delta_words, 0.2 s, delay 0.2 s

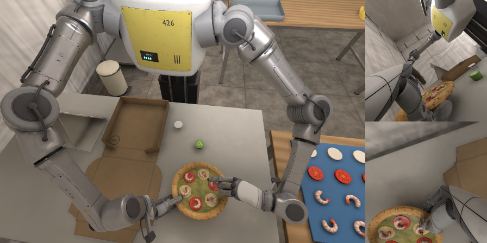R -38 689 104, 81 41 43, -36 91 -19, 8, tips 16 35 135, 25 58 136, 7 61 135, -11 63 132. L 115 673 154, -71 67 23, 64 75 -20, 53, tips 11 -3 134, 17 -98 136, 6 -47 80, -11 -44 71. Base. Camera 1603, -2 84 55, 100 3 0

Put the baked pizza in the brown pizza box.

R up 44 away 1 tipaway 0 close 8t500507498i499497498m500498499r500497499 L left 1 up 44 away 1 tipaway 0 close 1t500498499i500500500m500500499r500500499
